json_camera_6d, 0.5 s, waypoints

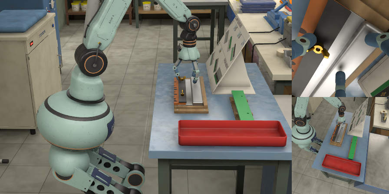R 197 -92 2006, 3 92 39, 100 0 -6, 79, tips 0 -47 147, 41 24 147, -41 24 147. Base. Camera 758, -2 -92 -39
{"arm": {"position": [0.197, -0.092, 2.006], "rotation": [0.058, -0.393, 0.918, 0.998, -0.002, -0.064], "gripper": 0.079, "thumb": [0.000, -0.047, 0.147], "index": [0.041, 0.024, 0.147], "middle": [-0.041, 0.024, 0.147]}, "base": [0.000, 0.000, 0.000]}

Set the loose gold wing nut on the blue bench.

{"arm": {"position": [0.194, -0.087, 1.996], "rotation": [0.060, -0.393, 0.917, 0.998, -0.001, -0.065], "gripper": 0.080, "thumb": [0.000, -0.048, 0.147], "index": [0.041, 0.024, 0.147], "middle": [-0.041, 0.024, 0.147]}, "base": [0.000, 0.000, 0.000]}
